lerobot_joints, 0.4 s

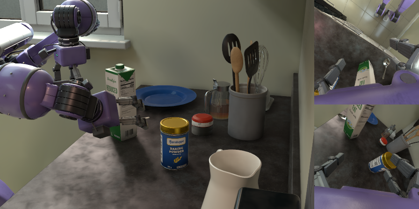R joints -7 132 22 62 9 78 -116, 664 -340 1120, 27 80 -54, 93 -7 37, 124. L joints 156 36 -78 85 -57 98 -58, 467 -157 1136, -1 0 -100, -57 82 0, 128. Torso joints 310. Camera 893 -1388 1563, -12 93 -34, 99 12 -1
{"right_j1.pos": -7.4, "right_j2.pos": 132.2, "right_j3.pos": 22.3, "right_j4.pos": 62.0, "right_j5.pos": 9.0, "right_j6.pos": 78.1, "right_j7.pos": -115.9, "right_grip.pos": 97, "left_j1.pos": 155.9, "left_j2.pos": 35.5, "left_j3.pos": -78.1, "left_j4.pos": 85.4, "left_j5.pos": -57.1, "left_j6.pos": 98.1, "left_j7.pos": -58.4, "left_grip.pos": 100, "t1.pos": 310.1}

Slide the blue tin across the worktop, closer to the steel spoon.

{"right_j1.pos": -15.9, "right_j2.pos": 131.1, "right_j3.pos": 24.8, "right_j4.pos": 63.7, "right_j5.pos": 20.1, "right_j6.pos": 67.0, "right_j7.pos": -112.2, "right_grip.pos": 97, "left_j1.pos": 155.9, "left_j2.pos": 29.7, "left_j3.pos": -81.9, "left_j4.pos": 74.3, "left_j5.pos": -58.5, "left_j6.pos": 97.8, "left_j7.pos": -58.4, "left_grip.pos": 100, "t1.pos": 310.2}
